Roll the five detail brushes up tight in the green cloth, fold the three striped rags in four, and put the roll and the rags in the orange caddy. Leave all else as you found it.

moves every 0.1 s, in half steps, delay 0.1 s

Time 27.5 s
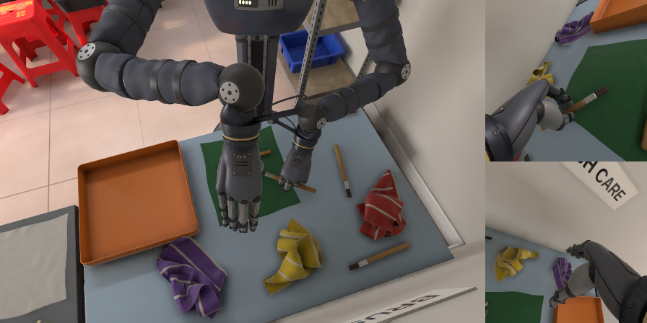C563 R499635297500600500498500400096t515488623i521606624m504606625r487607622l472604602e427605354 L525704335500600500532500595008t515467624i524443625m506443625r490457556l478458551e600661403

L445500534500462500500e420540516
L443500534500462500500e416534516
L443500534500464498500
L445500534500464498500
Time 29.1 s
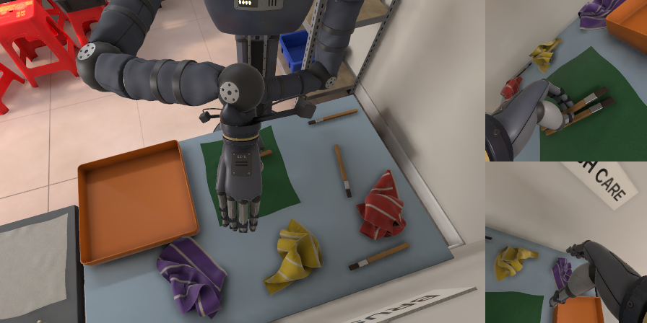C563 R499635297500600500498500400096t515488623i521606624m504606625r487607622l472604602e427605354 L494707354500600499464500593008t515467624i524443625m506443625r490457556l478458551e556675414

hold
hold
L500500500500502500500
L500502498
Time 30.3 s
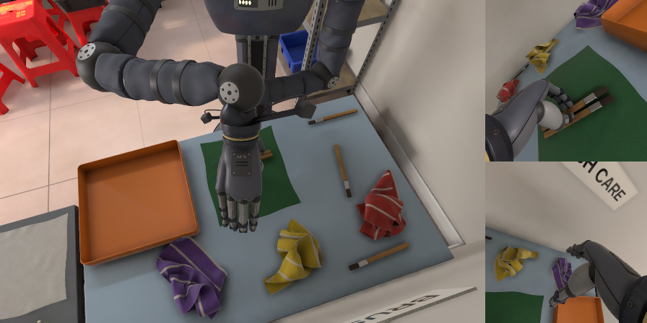C563 R499635297500600500498500400096t515488623i521606624m504606625r487607622l472604602e427605354 L495709354500600500468500595009t515467624i523444625m506443625r490457556l478458551e558675414

Lt500502500i500498500m500498500
Lt500503500i500496500m500496500
Lt500504500i500495500m500495500
Lt500507500i500490500m500489500r500502504l501502502
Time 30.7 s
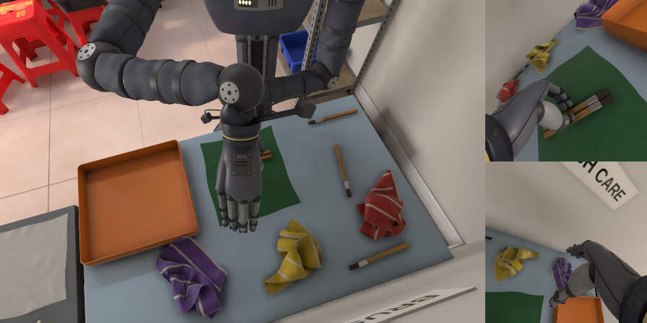C563 R499635297500600500498500400096t515488623i521606624m504606625r487607622l472604602e427605354 L495709354500600500468500595015t514470624i523441625m506440625r490457556l478458551e558675414

Lt501505500i500491500m500491500r500501504l501503503
Lr500502507l500501504
Ll500501503
Lr500500504
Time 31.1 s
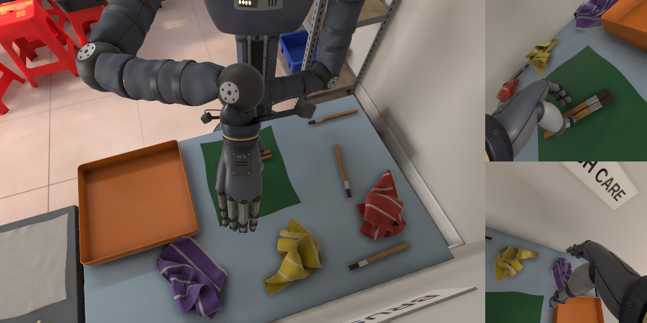C563 R499635297500600500498500400096t515488623i521606624m504606625r487607622l472604602e427605354 L495709354500600500468500595030t515476624i524431625m506431625r490459561l478460555e558675414

Lr500500502l500500502
Lr500500502l500500502
hold
Lr500500502l501500502
hold
Ll501500502
Ll500500501
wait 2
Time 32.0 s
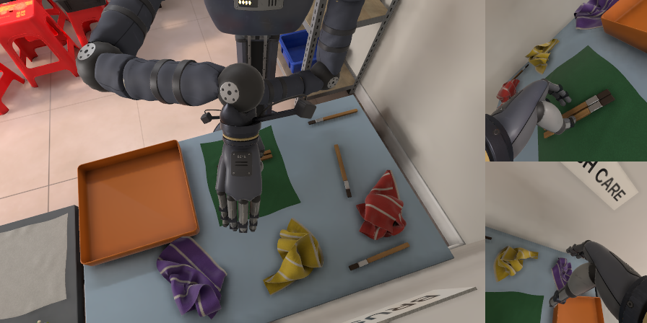C563 R499635297500600500498500400096t515488623i521606624m504606625r487607622l472604602e427605354 L495709354500600500468500595030t515476624i524431625m506431625r490459566l479461559e558675414

L500496500e504498493
L500488500
L502480499
L505472497
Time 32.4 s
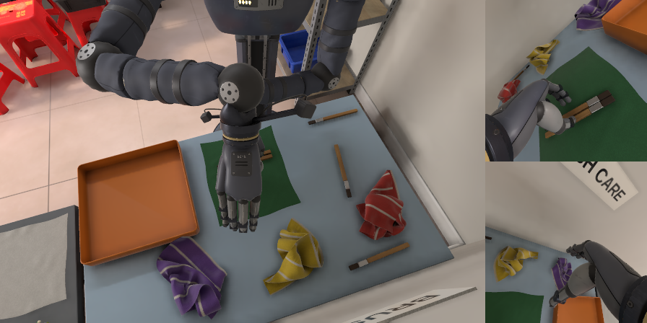C563 R499635297500600500498500400096t515488623i521606624m504606625r487607622l472604602e427605354 L495707354500600500468500595030t515476624i524431625m506431625r490459566l479461559e558675413

L517468490
L530470478
L545476465
L559482456
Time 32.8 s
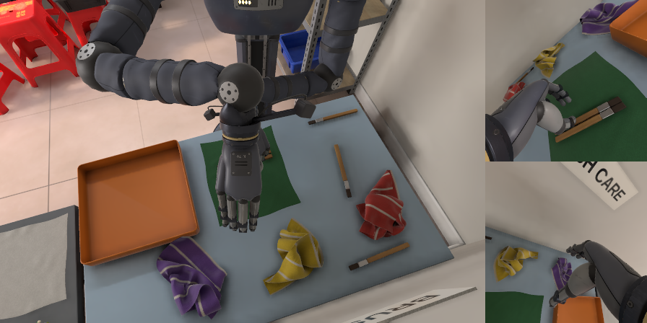C563 R499635297500600500498500400096t515488623i521606624m504606625r487607622l472604602e427605354 L499701350500600500468500595030t515476624i524431625m506431625r490459566l479461559e560675411

L571488449e551492477
L577494442e557488476
L580494438e554486478
L581494441e552486481
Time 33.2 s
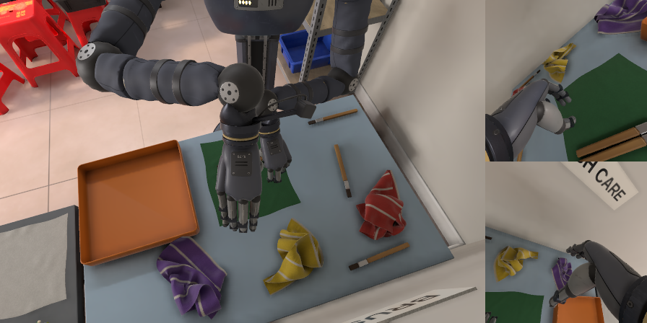C563 R499635297500600500498500400096t515488623i521606624m504606625r487607622l472604602e427605354 L515699339500600500468500595030t515476624i524431625m506431625r490459566l479461559e570673407

L581496441500498500500e551484483
L581496441
L579496440
L579494440
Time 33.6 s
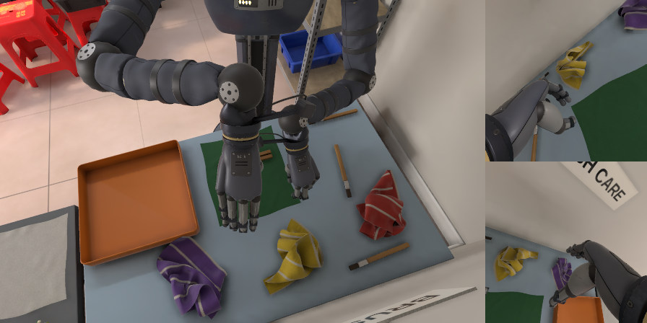C563 R499635297500600500498500400096t515488623i521606624m504606625r487607622l472604602e427605354 L532698326500600500467500594030t515476624i524431625m506431625r490459566l479461559e581669403

L579494440
L581496441
L582496439
L581494441500498500500e534472475
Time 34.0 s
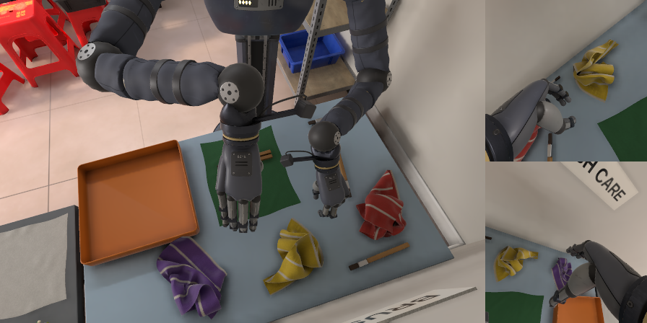C563 R499635297500600500498500400096t515488623i521606624m504606625r487607622l472604602e427605354 L550697312500600500467500594030t515476624i524431625m506431625r490459566l479461559e590665399

L579494440
L579494440
L579496440
L579496440
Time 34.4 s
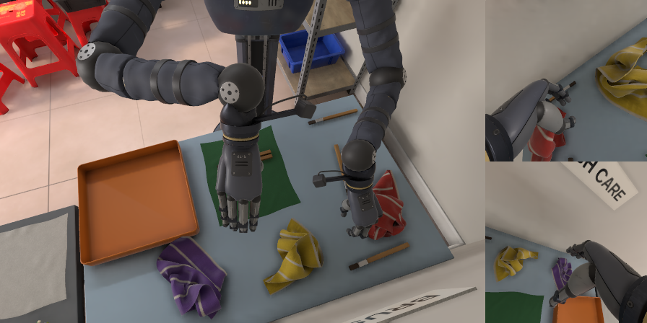C563 R499635297500600500498500400096t515488623i521606624m504606625r487607622l472604602e427605354 L568696299500600501466499594030t515476624i524431625m506431625r490459566l479461559e596659394

L574500445
L567506450498498500500
L557514458
L545522465
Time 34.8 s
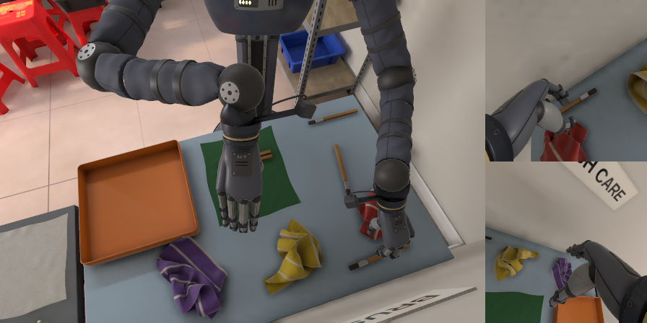C563 R499635297500600500498500400096t515488623i521606624m504606625r487607622l472604602e427605354 L583697287500600501465499594030t515476624i524431625m506431625r490459566l479461559e599654388

L531530474
L518532484
L510532492
L505526495
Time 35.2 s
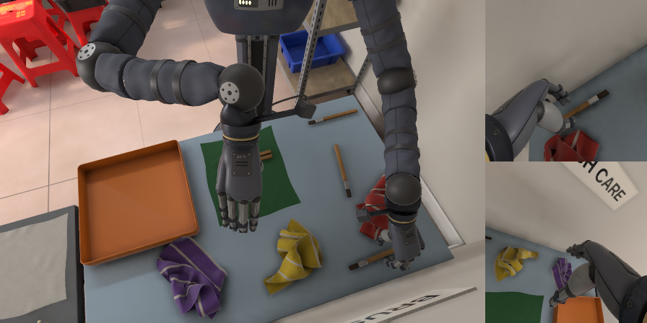C563 R499635297500600500498500400096t515488623i521606624m504606625r487607622l472604602e427605354 L589703282500600500465500594030t515476624i524431625m506431625r490459566l479461559e597652384

L502520499
L500512500
L500508502
hold
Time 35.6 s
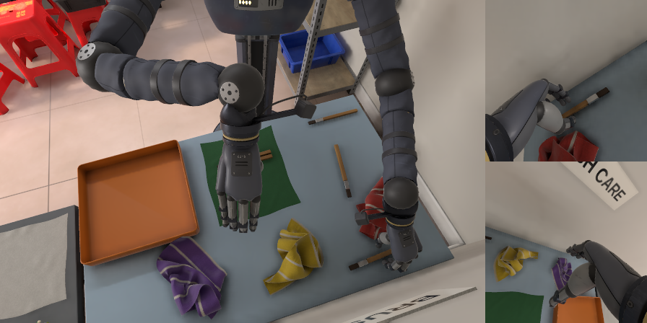C563 R499635297500600500498500400096t515488623i521606624m504606625r487607622l472604602e427605354 L590707282500600500465500594030t515476624i524431625m506431625r490459566l479461559e596653384

hold
hold
L500504500
L500508498
L499510498
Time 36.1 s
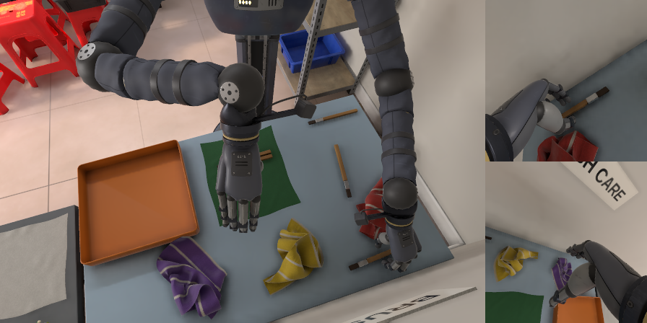C563 R499635297500600500498500400096t515488623i521606624m504606625r487607622l472604602e427605354 L590708282500600500465500594030t515476624i524431625m506431625r490459566l479461559e596653384

L499512498
L498514500
L500514500
L500508500
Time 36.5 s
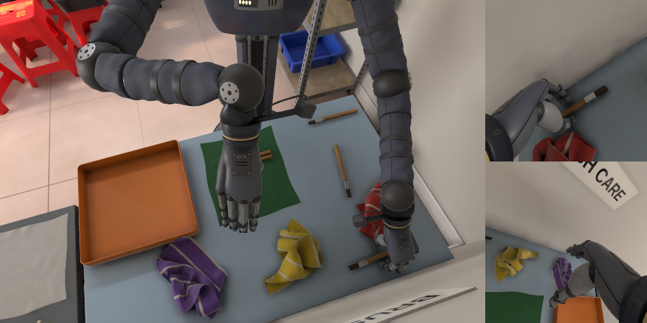C563 R499635297500600500498500400096t515488623i521606624m504606625r487607622l472604602e427605354 L589711281500600500465500594030t515476624i524431625m506431625r490459566l479461559e595653384

hold
hold
L500500500t500495500i500504500m500505500
hold
Lt500495500m500505500
